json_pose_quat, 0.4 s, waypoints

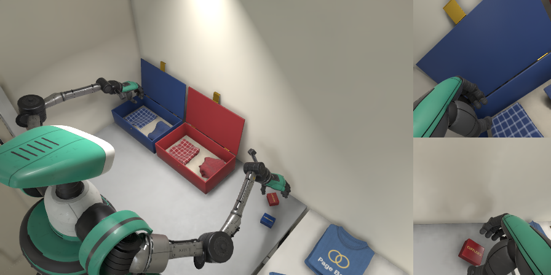R 683 -327 66, 0 0 -100, 78 -62 0, 63, tips 15 8 125, 21 86 126, 4 86 125, -12 87 121, -27 89 109. L 630 489 145, 25 0 -97, -97 2 -25, 23, tips 15 -28 124, 21 -65 125, 4 -66 126, -13 -66 121, -27 -68 110. Base. Camera -59 -652 1205, 50 47 -73, 68 -73 -1
{"right": {"position": [0.683, -0.327, 0.066], "rotation": [0.002, -0.901, -0.433, -0.001], "gripper": 0.063, "thumb": [0.015, 0.008, 0.125], "index": [0.021, 0.086, 0.126], "middle": [0.004, 0.086, 0.125], "ring": [-0.012, 0.087, 0.121], "little": [-0.027, 0.089, 0.109]}, "left": {"position": [0.630, 0.489, 0.145], "rotation": [0.088, -0.696, 0.707, -0.090], "gripper": 0.023, "thumb": [0.015, -0.028, 0.124], "index": [0.021, -0.065, 0.125], "middle": [0.004, -0.066, 0.126], "ring": [-0.013, -0.066, 0.121], "little": [-0.027, -0.068, 0.110]}, "base": [0.000, 0.000, 0.000]}

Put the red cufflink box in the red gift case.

{"right": {"position": [0.683, -0.327, 0.025], "rotation": [-0.004, -0.901, -0.434, 0.002], "gripper": 0.064, "thumb": [0.015, 0.008, 0.124], "index": [0.021, 0.086, 0.125]}, "left": {"ring": [-0.013, -0.066, 0.122]}}
